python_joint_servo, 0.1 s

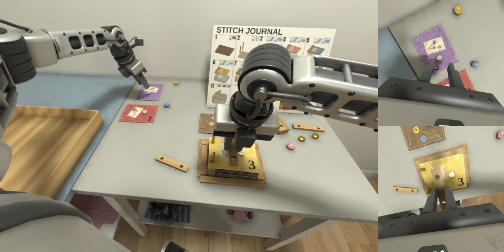R joints 89 11 -87 106 -100 90 76, 377 41 121, 17 5 -98, 31 -95 0, 19. L joints 92 56 -106 55 -73 60 -24, 581 466 67, 32 -11 -94, -33 -95 0, 34. Torso joints 344. Base. Head 25 46. Camera 113 34 438, 63 30 -72, 43 -90 0
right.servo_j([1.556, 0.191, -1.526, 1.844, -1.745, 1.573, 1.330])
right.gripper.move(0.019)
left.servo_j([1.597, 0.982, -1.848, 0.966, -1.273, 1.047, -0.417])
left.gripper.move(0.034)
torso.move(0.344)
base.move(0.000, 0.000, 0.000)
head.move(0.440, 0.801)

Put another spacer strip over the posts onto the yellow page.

right.servo_j([1.555, 0.164, -1.529, 1.813, -1.748, 1.571, 1.326])
right.gripper.move(0.000)
left.servo_j([1.596, 0.981, -1.847, 0.963, -1.271, 1.047, -0.420])
base.move(0.000, 0.000, 0.001)
